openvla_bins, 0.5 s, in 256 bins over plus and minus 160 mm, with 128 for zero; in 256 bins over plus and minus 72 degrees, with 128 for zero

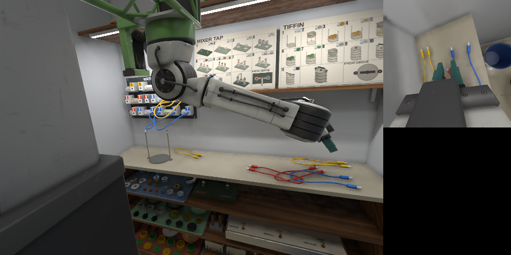R 615 87 765, 64 76 12, -38 45 -81, 19. Base. Camera 476, -7 -96 -26

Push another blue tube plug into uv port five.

164 185 133 110 120 130 90 128 128 128
